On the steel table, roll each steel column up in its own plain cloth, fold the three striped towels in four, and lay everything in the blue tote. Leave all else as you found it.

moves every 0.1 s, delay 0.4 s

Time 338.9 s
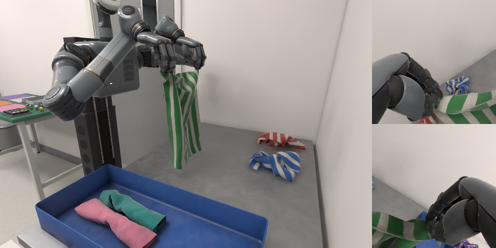C519 R488511428520597485577475442000t516545621i524557624m506556624r487552621e411532403 L513510475523597489412525540000t517450619i524444624m506442625r487448621e513502570

hold
R500500500
hold
hold
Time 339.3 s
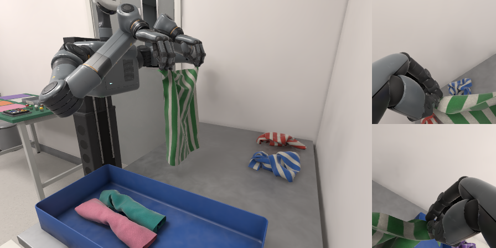C519 R487510428521597485577474442000t516545621i524557624m506555624r487552621e411531403 L513510476523597489412526540000t517450619i524444624m506442625r487448621e513501570

hold
hold
hold
hold
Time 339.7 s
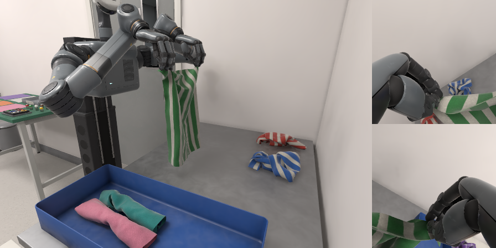C519 R487510428521597485577474442000t516545621i524557624m506555624r487552621e411531403 L513510476523597489412526540000t517450619i524444624m506442625r487448621e513501570

hold
hold
hold
hold
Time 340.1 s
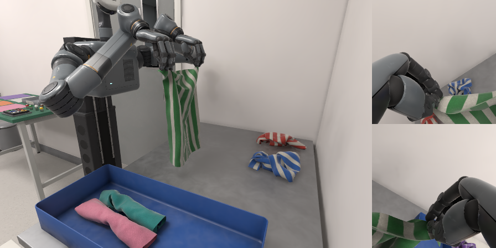C519 R487510428521597485577474442000t516545621i524557624m506555624r487552621e411531403 L513510476523597489412526540000t517450619i524444624m506442625r487448621e513501570

hold
hold
hold
hold
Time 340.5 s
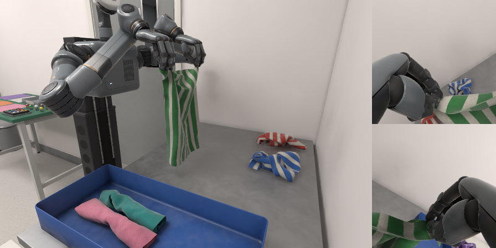C519 R488510428521597485577474442000t516545621i524557624m506555624r487552621e411531403 L513510476523597489412526540000t517450619i524444624m506442625r487448621e513501570

hold
hold
hold
hold
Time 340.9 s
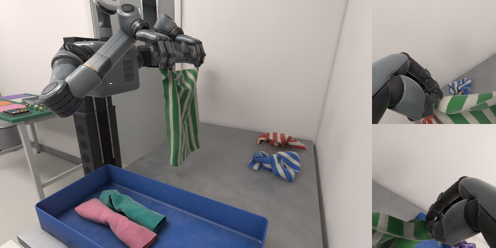C519 R487510428521597485577474442000t516545621i524557624m506555624r487552621e411531403 L513510476523597489412526540000t517450619i524444624m506442625r487448621e513501570

hold
hold
hold
hold
hold
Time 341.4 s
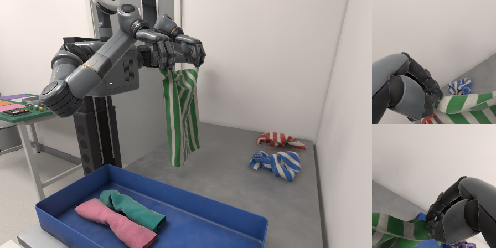C519 R487510428521597485577474442000t516545621i524557624m506555624r487552621e411531403 L513510476523597489412526540000t517450619i524444624m506442625r487448621e513501570

hold
hold
hold
hold
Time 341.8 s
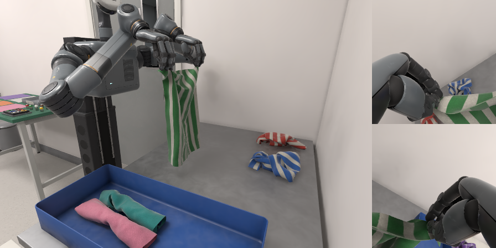C519 R487510428521597485577474442000t516545621i524557624m506555624r487552621e411531403 L513510476523597489412526540000t517450619i524444624m506442625r487448621e513501570

R500500501500494500500 L500499500500498499500
R500500501500487500500 L500499500500497499500
R499500499500484500500 L499500500500497500500e500497497
R499499499500484500500 L499500500500497500500e500492500
R500500500500485500500 L500500500500496500500e500490499
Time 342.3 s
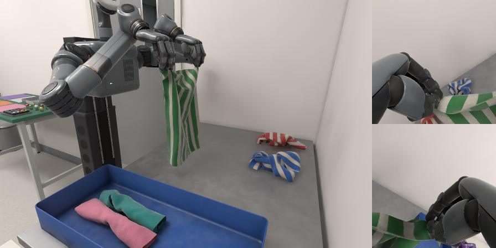C519 R488510428521597485579474444000t516545621i524557624m506556624r487552621e410532403 L513510476524597489412526539000t517450619i524444624m506442625r487448621e513501570

R500500501500485500500 L501500500500496500500e500488500
R500500500500485500500 L500500500500497500500e499490498
R500500499500485499500 L500499500500497500500e499491498
R500500499500484499500 L500499500500497500500e499490499
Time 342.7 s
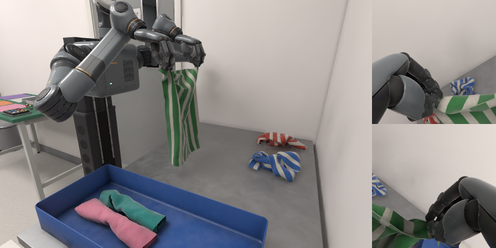C519 R488510428524597490589474462000t516545621i524557624m506556624r487552621e406535403 L513509476525596490410526535000t517450619i524444624m506442625r487448621e513499569

R500500500500484500500 L500500500500497500500e499491499
R500499501500485500500 L500500500500497500500e499492498
R500500501500485500500 L500500501500497500500e498490498
R500500500499485500500 L500500500500496500500e499490498
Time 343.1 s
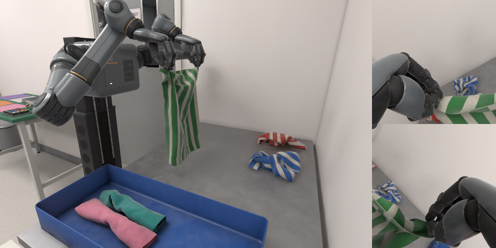C519 R488510428526596496595474483000t516545621i524557624m506556624r487552621e403539404 L513509476525596492408526531000t517450619i524444624m506442625r487448621e513495568

R500500499500485500500 L499500500500497500500e499492498
R500499500500491500500i499487495 Le499494499
R500500500500497500500
hold
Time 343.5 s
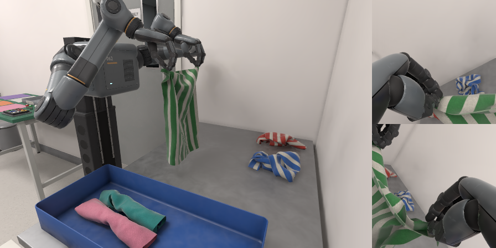C519 R488510428526596502596474506000t516545621i524557624m506556624r487552621e402542405 L513510476525596493407526526000t517450619i524444624m506442625r487448621e513491568

hold
hold
hold
hold
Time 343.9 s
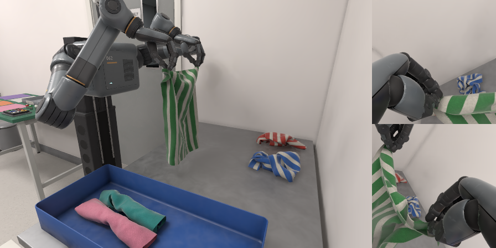C519 R488510428526596505595474517000t516545621i524556624m506556624r487552621e402542406 L513510476526596493407526524000t517450619i524444624m506442625r487448621e512489568

hold
hold
hold
hold
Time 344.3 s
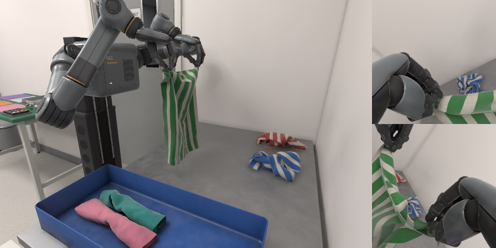C519 R488510428526596505595474517000t516545621i524556624m506556624r487552621e402542406 L513510476526596493407526524000t517450619i524444624m506442625r487448621e512489568

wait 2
R503506501500505501500 L504507501500500501500e499497506
R507513501500510502500 L508513501501501502500e498494510
R511516501500512502500 L511515501501502502500e499498512
R512516501500511502500 L512515501500503502500e499504510
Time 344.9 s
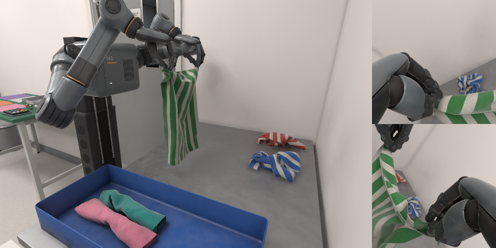C519 R488510428526596504595474517000t516545621i524556624m506556624r487552621e402542406 L513510476526596493407526524000t517450619i524444624m506442625r487448621e512489568

R514515500500511502500 L515516501500503503500
R516514500500512502500 L516515501501503503500
R518514500500513502500 L518514501501503502500
R519514500501513502500 L520514500500503502500
